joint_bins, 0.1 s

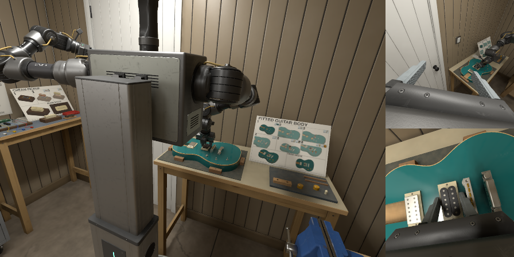R joints 80 10 -114 97 -61 -43 -7, 551 -74 931, 51 2 -86, 3 -100 -1, 45. L joints 95 115 -56 112 -49 47 -106, 346 530 1435, 75 -59 -29, -66 -71 -25, 110. Torso joints 880. Base. Camera -499 -392 1422, 88 35 -33, 39 -92 6

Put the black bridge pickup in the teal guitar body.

127 128 128 127 129 128 127 79 128 128 128 128 128 128 128 255 128 128 128 128
